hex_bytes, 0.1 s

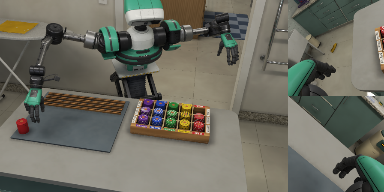R -501 942 1232, 1 100 0, -8 0 -100, 70, tips 15 4 124, 24 89 125, 6 89 125, -10 40 66, -21 39 59. L 466 764 1549, 0 100 0, -35 0 94, 96, tips 15 12 123, 21 -106 124, 4 -106 125, -13 -107 122, -28 -104 102. Base. Camera 1057, 1 55 83, 100 -2 0

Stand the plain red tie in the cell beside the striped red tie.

6DC82A80080F80483B445800800800800800800800800800800800800800800800800800800800800800000800800800800800800800800800800800800800800800800800800
